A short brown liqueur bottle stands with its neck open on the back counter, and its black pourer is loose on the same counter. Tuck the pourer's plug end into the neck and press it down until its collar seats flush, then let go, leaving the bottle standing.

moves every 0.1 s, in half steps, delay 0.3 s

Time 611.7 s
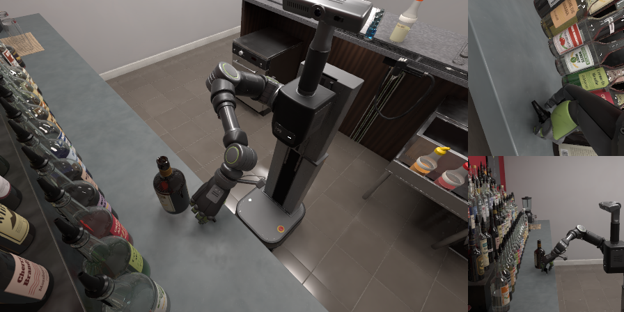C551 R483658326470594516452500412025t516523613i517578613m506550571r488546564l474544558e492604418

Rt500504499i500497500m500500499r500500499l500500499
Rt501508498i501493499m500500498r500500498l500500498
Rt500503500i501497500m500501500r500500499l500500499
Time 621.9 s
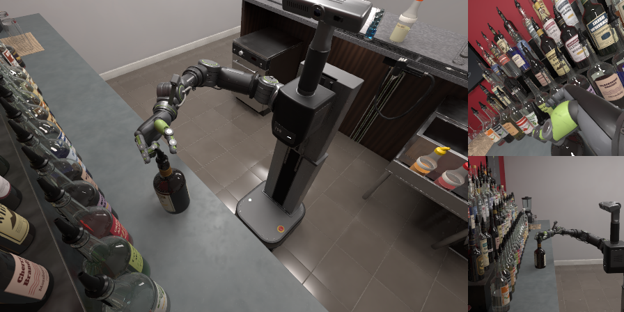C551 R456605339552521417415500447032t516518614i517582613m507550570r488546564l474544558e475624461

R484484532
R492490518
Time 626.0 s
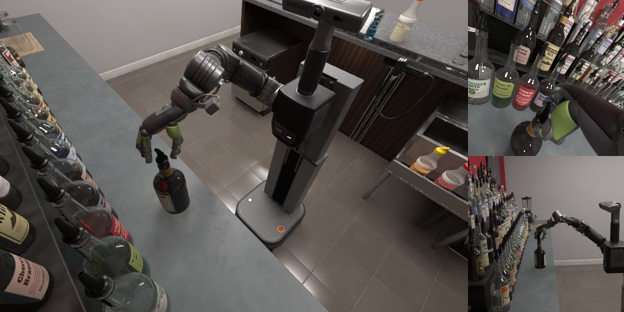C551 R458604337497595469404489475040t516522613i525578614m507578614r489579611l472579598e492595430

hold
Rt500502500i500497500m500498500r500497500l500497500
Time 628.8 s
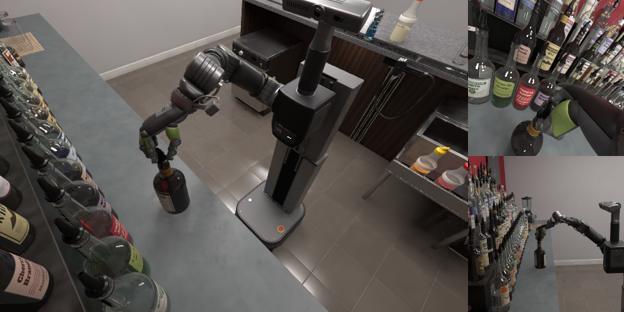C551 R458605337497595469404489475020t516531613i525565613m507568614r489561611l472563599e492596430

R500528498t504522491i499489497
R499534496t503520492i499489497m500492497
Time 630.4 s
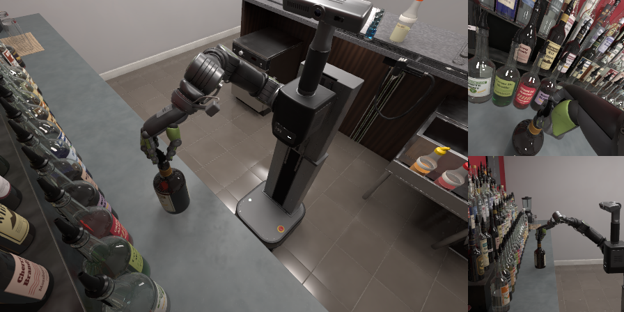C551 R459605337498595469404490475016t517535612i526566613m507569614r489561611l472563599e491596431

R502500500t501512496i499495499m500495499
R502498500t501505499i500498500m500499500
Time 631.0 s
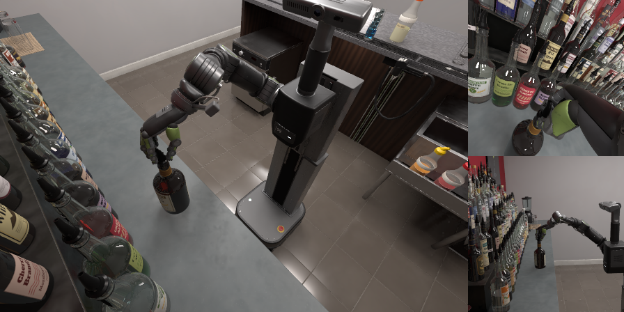C551 R458605337498595469404490475018t516534613i525567613m507569615r489561611l472563599e491596431

R506486501t501508498m500499500
Ri500498500
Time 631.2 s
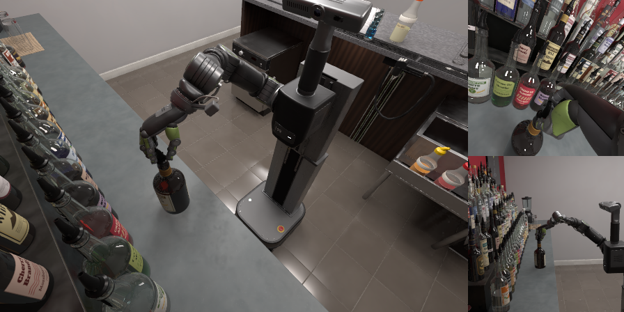C551 R458605337498595469404490475020t516532613i525567613m507569615r489561611l472563599e492596430

Rt501506498i500499500m500499500
Rt501505499i500501500
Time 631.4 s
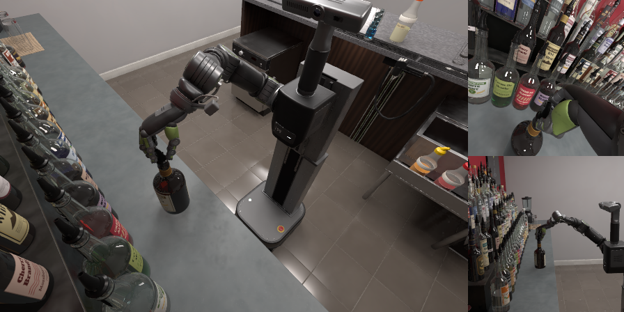C551 R458604336498595470404490475019t516532614i525566613m507567614r489561611l472563599e492595430

Ri500499500
Rt501506499i500497500
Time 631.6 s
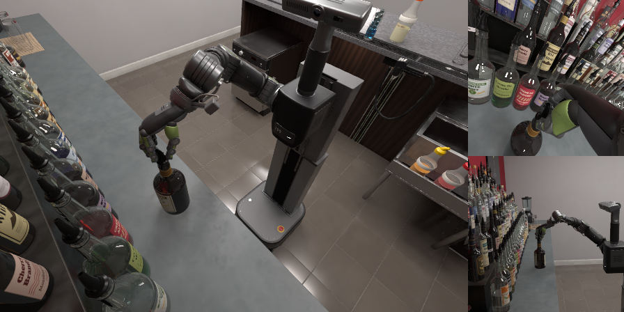C551 R458604336498595470404490475018t516532614i525565613m507567614r489561611l472563599e492595430

R502494502t500503499i500499500
R504492501t500499500i500501500
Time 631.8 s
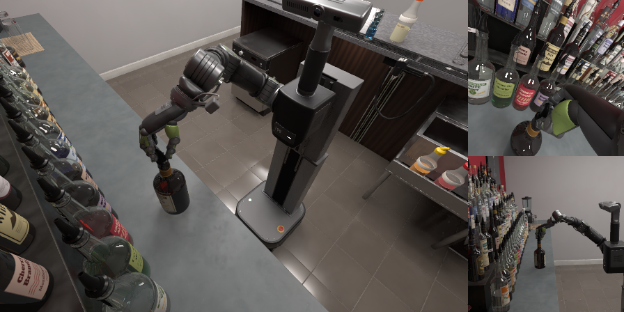C551 R458603337498595469404490475017t516533613i525567613m507566614r489561611l472563599e492595430

R505484503m500501500r500501500l500501500
R505474503t500497500i500501500m500502500r500502500l500502500
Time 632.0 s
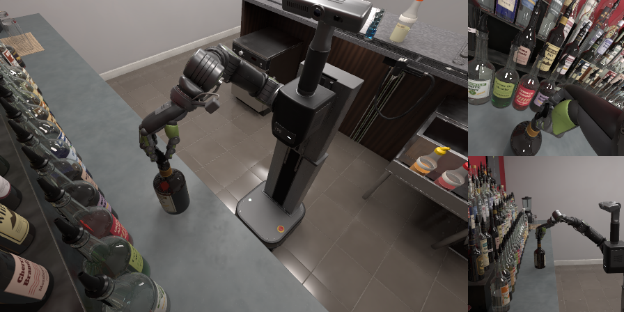C551 R458603337498595469404490475017t516534614i525567613m507566614r489561611l472563599e492595430

R505456505t500497500i500503500m500503500r500503500l500503500
R508438510t500496500i500505501m500504500r500504500l500504500
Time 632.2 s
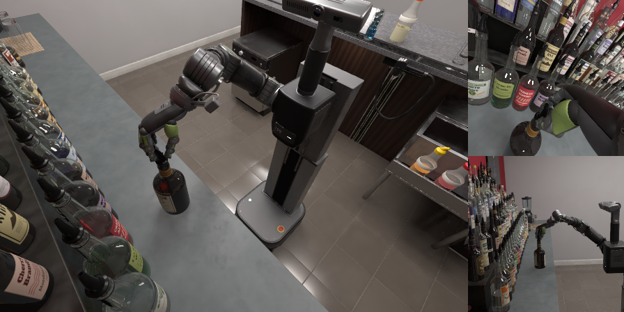C551 R458603337498595469404489475017t516534613i525567613m507566614r489561611l472563599e492595430

R519428522t500492500i500511501m500509500r500511500l500510500
R532428542t500488500i500515500m500513500r500515500l500513499
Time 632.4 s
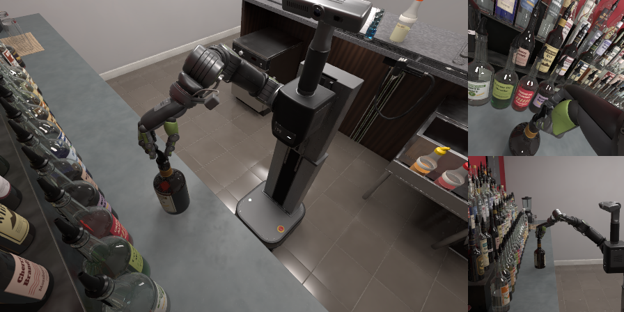C551 R458600337498595469404489475018t516533613i525567613m507567614r489562611l472564599e493594429

R544444562t500484500i500516499m500516500r500520500l500515497
R556468578498500502500t500486500i500512499m500513500r500517500l500511498
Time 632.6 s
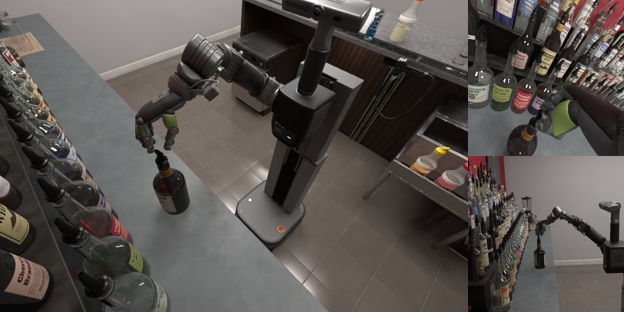C551 R458595338498595469404489475022t516530613i525568613m507569614r489564611l472566599e496593427

R553490576t500491500
R546500562498500500500l500507498
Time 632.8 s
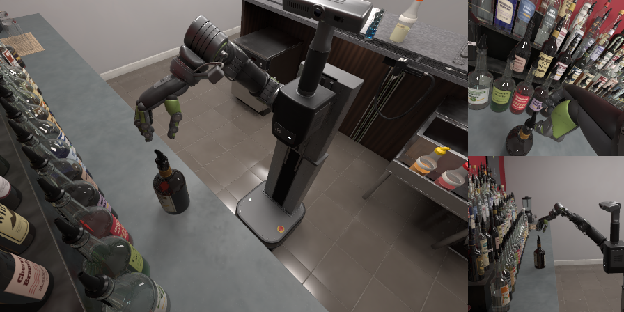C551 R461587341498595469404489475036t516525614i525577614m507576614r489572612l472574599e498591428

R531504538l500505498
R518504515500500500500
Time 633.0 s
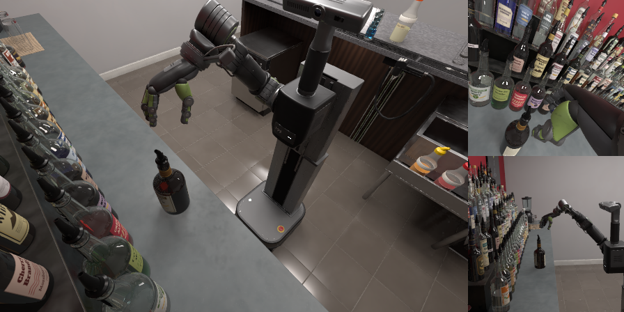C551 R466584348497595469404488475055t516515614i525586613m507586614r489585612l472581598e497588435

hold
hold
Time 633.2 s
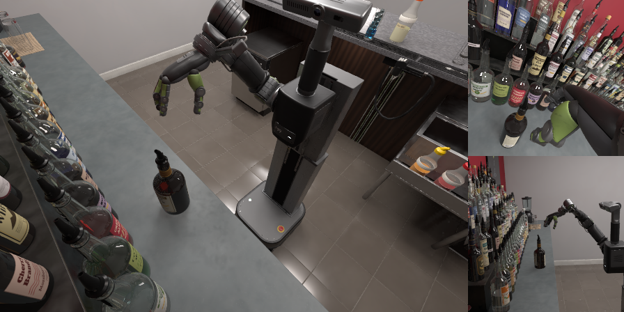C551 R471583355496595468404487475061t516512614i525589613m507588614r489589612l472585597e495588442

hold
R502500500
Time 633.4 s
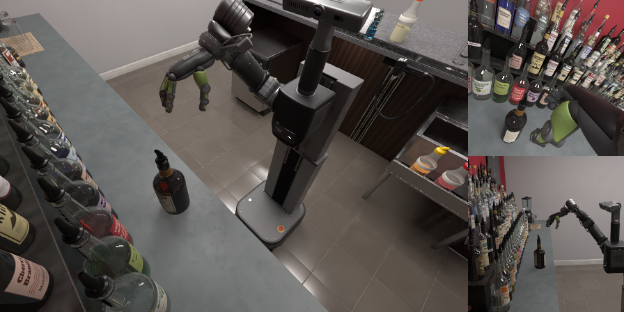C551 R473584358496594467404487475062t516511614i525589613m507589614r489589612l472586596e495588445

hold
R502500500
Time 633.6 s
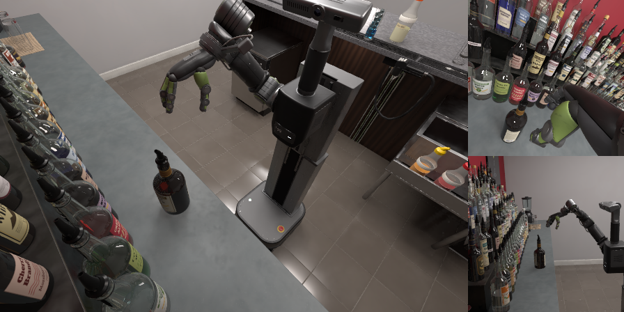C551 R473584357496594468404487475062t516511614i525589613m507589614r489589612l472585596e495588445

hold
hold
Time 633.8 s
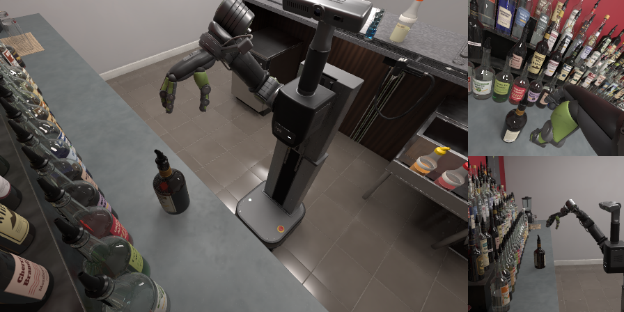C551 R473584357496595468404488475062t516511614i525589613m507589614r489589612l472585596e495588445

hold
hold
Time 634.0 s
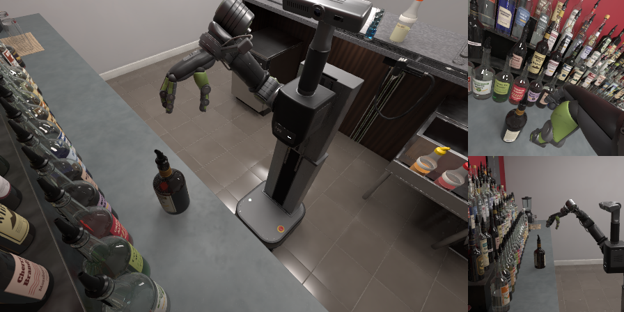C551 R472584357496595468404488475062t516511614i525589613m507589614r489589612l472585596e495588445

hold
hold
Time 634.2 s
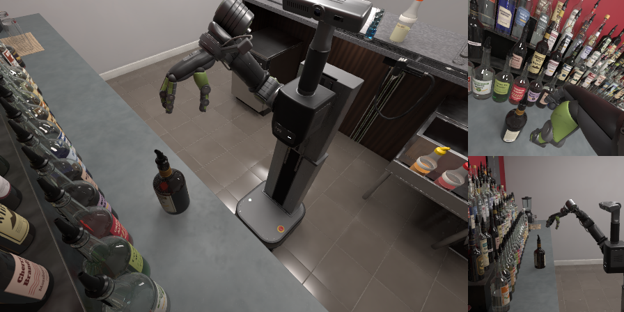C551 R472584357496595468404488475062t516511614i525589613m507589614r489589612l472585596e495588445

hold
hold
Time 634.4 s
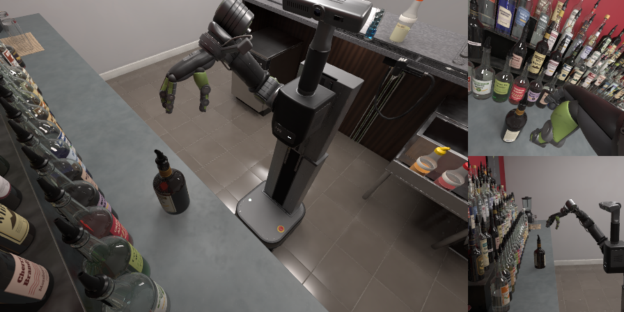C551 R472584357496595468404488475062t516511614i525589613m507589614r489589612l472585596e495588445

done
